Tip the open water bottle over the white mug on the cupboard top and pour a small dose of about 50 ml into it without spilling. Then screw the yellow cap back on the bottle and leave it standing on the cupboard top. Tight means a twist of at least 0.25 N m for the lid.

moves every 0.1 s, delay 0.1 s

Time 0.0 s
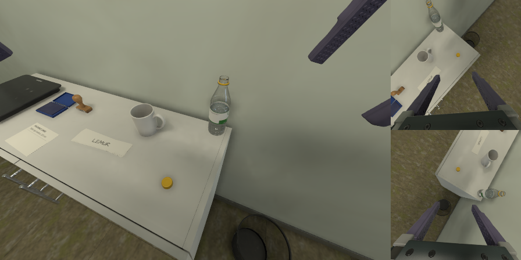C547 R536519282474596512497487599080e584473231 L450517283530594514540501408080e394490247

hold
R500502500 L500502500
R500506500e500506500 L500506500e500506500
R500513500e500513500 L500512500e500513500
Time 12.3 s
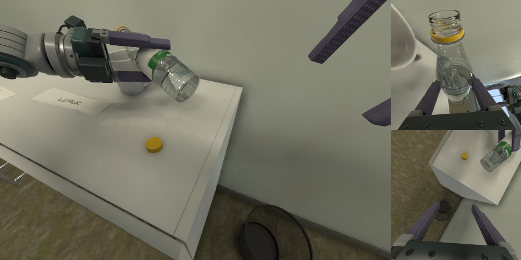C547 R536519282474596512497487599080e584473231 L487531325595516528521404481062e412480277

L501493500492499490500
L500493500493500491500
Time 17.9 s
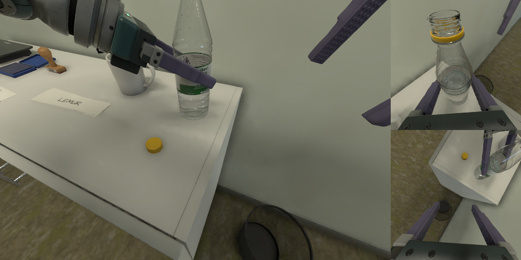C547 R536519282474596512497487599080e584473231 L505533313578555530536499407062e412475278

L499510500
L500506500
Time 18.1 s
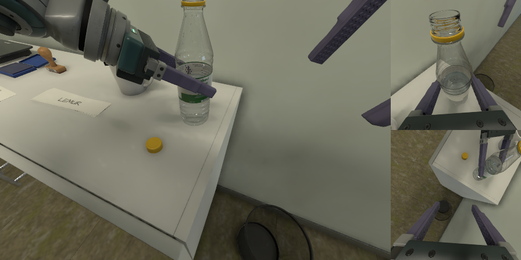C547 R536519282474596512497487599080e584473231 L506537313578555530535500407062e413478278

hold
L500502500
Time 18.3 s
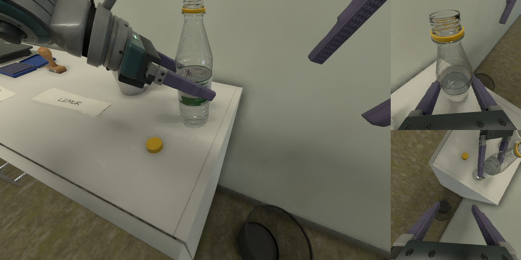C547 R536519282474596512497487599080e584473231 L506538313578555530536500407062e413479278

hold
hold
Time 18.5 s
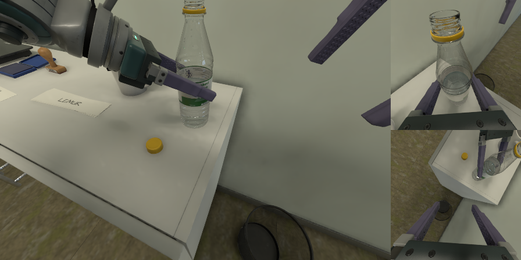C547 R536519282474596512497487599080e584473231 L506538313578555530536500407062e413479278

hold
hold
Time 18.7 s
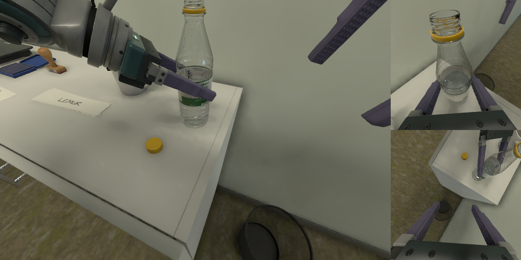C547 R536519282474596512497487599080e584473231 L506538313578555530536500407062e413479278

hold
hold
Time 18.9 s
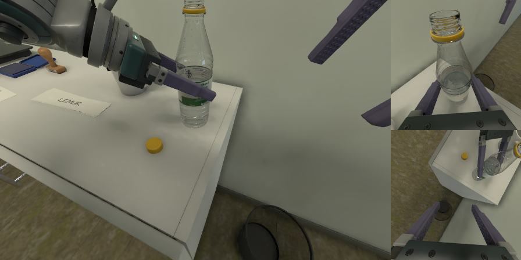C547 R536519282474596512497487599080e584473231 L506538313578555530536500407062e413479278

L500500500
hold
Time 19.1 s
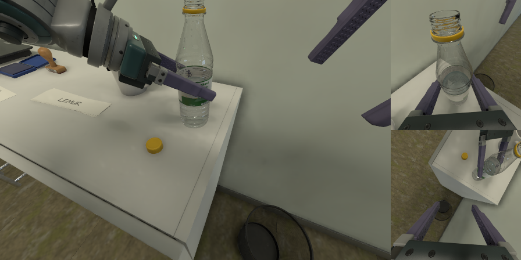C547 R536519282474596512497487599080e584473231 L506538313578555530536500407062e413479278

hold
hold
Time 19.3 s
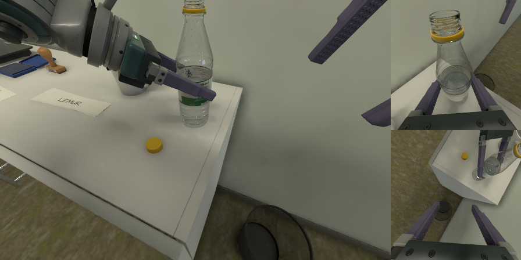C547 R536519281474596512497487599080e584473231 L506538313578555530536500407062e413479278

hold
hold
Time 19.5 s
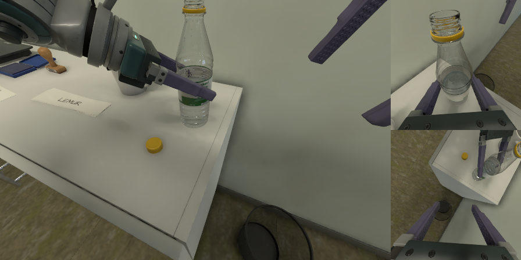C547 R536519282474596512497487599080e584473231 L506538313578555530536500407062e413479278

hold
hold
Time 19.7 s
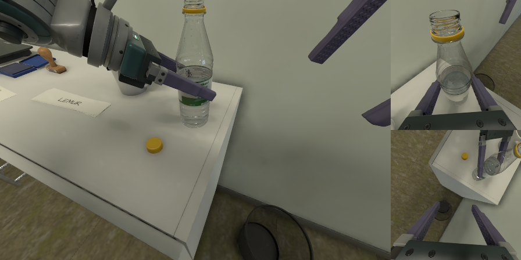C547 R536519282474596512497487599080e584473231 L506538313578555530536500407062e413479278

hold
L500500500500500500518
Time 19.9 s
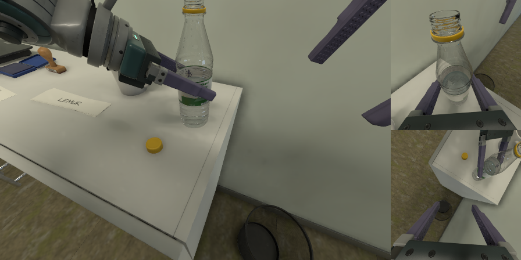C547 R536519282474596512497487599080e584473231 L506538313578555530536500407062e413479278

hold
hold
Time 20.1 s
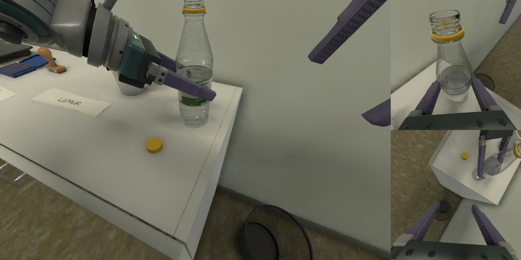C547 R536519282474596512497487599080e584473231 L506538313578555530536500407062e413479278

hold
hold
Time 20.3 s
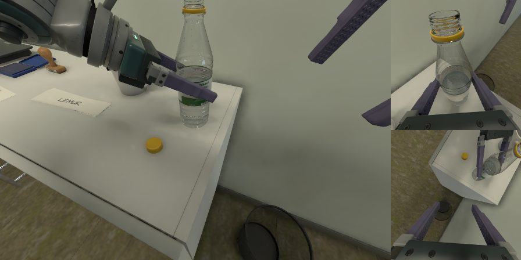C547 R536519282474596512497487599080e584473231 L506538313578555530536500407075e413479278

hold
L496500498500500501500
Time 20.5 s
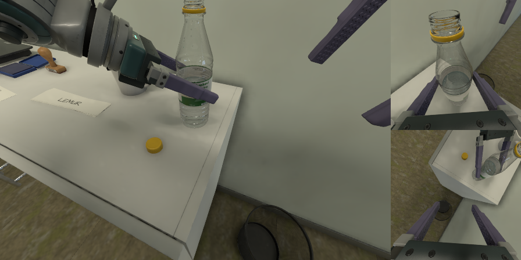C547 R536519282474596512497487599080e584473231 L506538313578555530536500407080e413479278

L487499495499500503500
R497503501501502502500 L474495491498500506500
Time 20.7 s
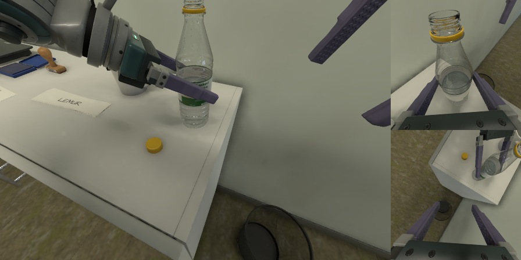C547 R536519282474596512497487599080e584473231 L505538312578556530536500407080e412478277

R493507502502507505500 L459490486497500509500e472474481
R487514504504513509500 L458490482493494511500e473482477
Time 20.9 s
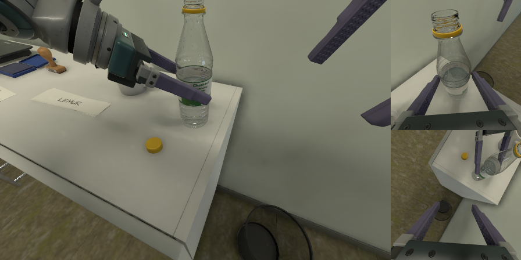C547 R535519282474596512498487599080e584474231 L501537311576558529536500407080e410475276

R481520505505519513500 L468496482489485514500e484491485
R479524507506523516500 L480502486486476517500
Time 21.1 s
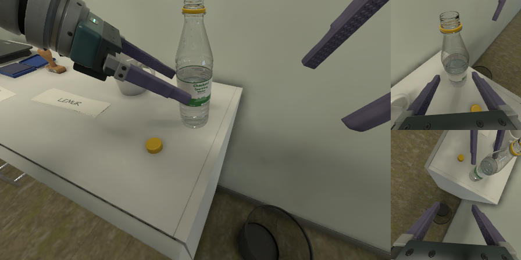C547 R532523283468593518510484598080e585478228 L490535307569567529540499409080e403471270

R478525508507524518500 L487505490485471518500
R478525508508524518500 L490505491486469518500
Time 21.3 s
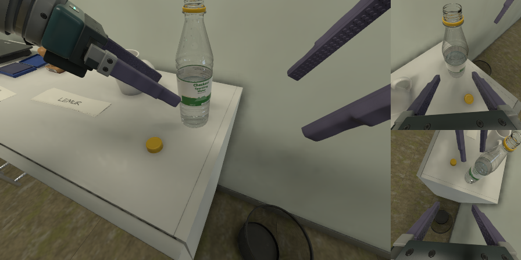C547 R528528284462588528527482595080e586484224 L487535304555577533556496417080e405470273

R478525508507524518500 L491505490486468519500
R478524508507524517500 L491507487484469517475
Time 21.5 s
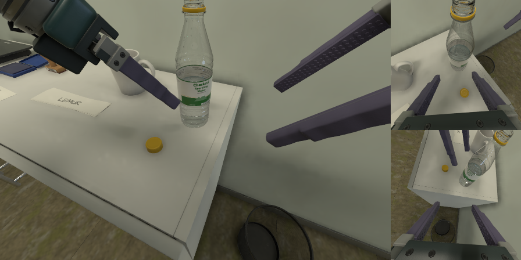C547 R525531285458583536540482590080e587487222 L486536303542584534568496427080e408470275

R479524508507524517500 L492510485481469513500
R478524507508524518500 L492513483479469510500e528499515
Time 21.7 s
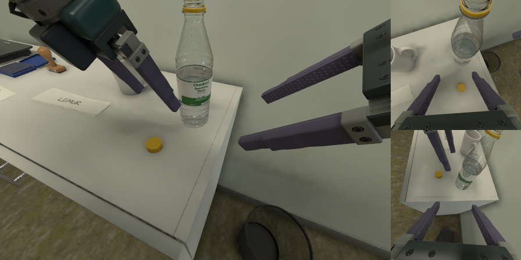C547 R520537287455575549560484579080e584497217 L484538300521593531585498448080e418469283

R479524507508525518500 L493514482478469508500e523500511
R483521507507522515500 L495512484481473506500e519500508
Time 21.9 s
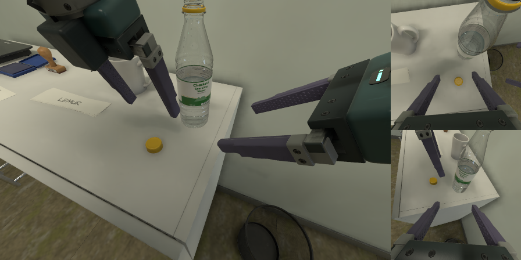C547 R516541288455569557570487570080e583501215 L482540297512597523593497462080e421469284

R486516505505516512500 L497509488486481504500e510503504
R488509505504511509500e462537473 L498506492491487503500e506503502
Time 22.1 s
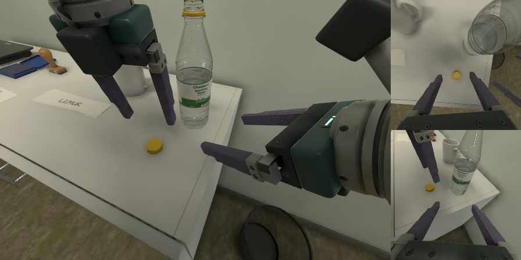C547 R513546290457561567581493558080e577510210 L481543294504599511598498482064e425470286

R492507503503509506500e449539464 L499504495494491502500
R497509501502508504500e445535465 L499503496496494501500
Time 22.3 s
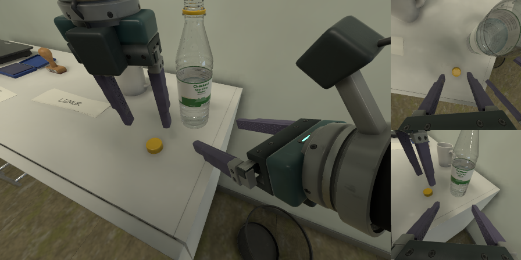C547 R510547291459556572586497551080e571515206 L481544293501600504600499491055e426470286

R500507500501506502500e459520475 L499501498498497500500
R501505501e477509487
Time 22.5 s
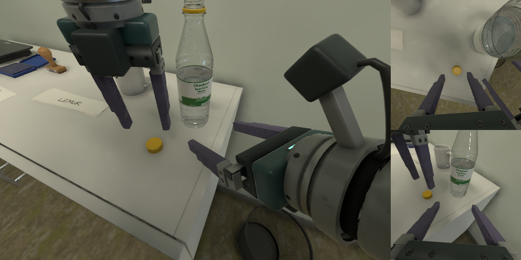C547 R509549291462553575589500546080e557524196 L481544291500600501600500496055e427471286

Re491503496
R500500500 L501500500500500500500
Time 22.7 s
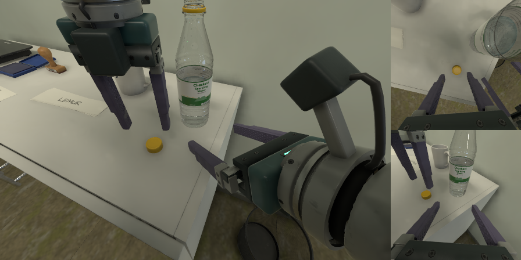C547 R509550291463553576590500544080e555525195 L480544292500600500600500497055e427470286

hold
L500501500
